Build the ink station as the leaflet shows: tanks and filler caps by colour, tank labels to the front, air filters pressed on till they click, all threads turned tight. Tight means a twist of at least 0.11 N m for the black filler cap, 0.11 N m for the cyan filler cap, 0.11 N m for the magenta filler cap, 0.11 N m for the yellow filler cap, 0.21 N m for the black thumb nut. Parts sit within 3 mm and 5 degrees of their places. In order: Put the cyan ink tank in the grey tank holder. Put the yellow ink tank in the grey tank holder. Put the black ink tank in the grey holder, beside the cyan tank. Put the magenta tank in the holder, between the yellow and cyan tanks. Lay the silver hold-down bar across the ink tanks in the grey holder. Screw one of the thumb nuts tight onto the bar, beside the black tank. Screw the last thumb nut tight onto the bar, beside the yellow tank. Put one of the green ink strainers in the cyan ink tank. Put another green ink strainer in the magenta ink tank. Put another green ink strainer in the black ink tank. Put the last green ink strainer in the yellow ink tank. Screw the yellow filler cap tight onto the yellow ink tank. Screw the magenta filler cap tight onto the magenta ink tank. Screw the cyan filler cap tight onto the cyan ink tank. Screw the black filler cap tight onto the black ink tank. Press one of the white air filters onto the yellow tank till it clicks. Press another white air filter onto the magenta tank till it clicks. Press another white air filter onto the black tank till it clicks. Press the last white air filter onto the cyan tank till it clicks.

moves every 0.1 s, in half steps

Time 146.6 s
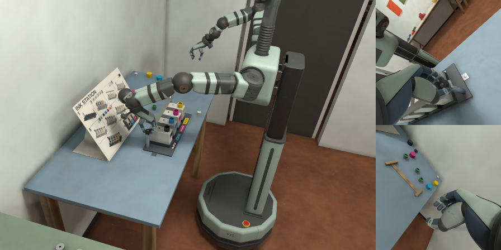C536 R523710723500600500404500527031t512518604i518560605m503561605r489561602e609631728 L466730552500600500400500504016t519475603i520442606m503449604r492464546e504659547

L505498492498544501500e495496534
L505498492498536501500t489472486e496492531
L505498490498528501500
L503498490498518501500
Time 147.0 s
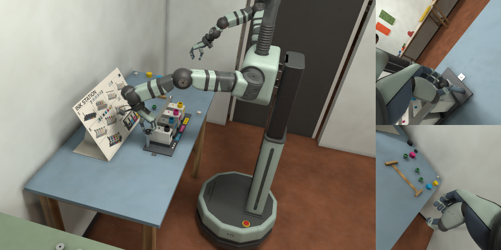C536 R523710723500600500404500527031t512518604i518560605m503561605r489561602e609631728 L466730553500600500404500528015t520474603i520442606m503450603r492464546e504657553

Lt486472486m502507497
hold
L502498489
Lt490474488i498520493m501506497
L502500489t496489497i499509498m501503499
